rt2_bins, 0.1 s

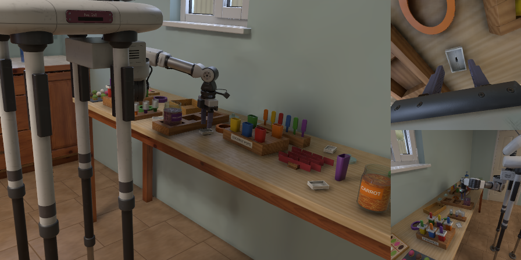R 629 -8 912, -1 1 -100, -29 -96 0, 50. Base. Camera -494 -1172 1407, 64 70 -31, 75 -66 4

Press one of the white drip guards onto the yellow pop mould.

0 128 128 120 128 128 128 138 128 128 128
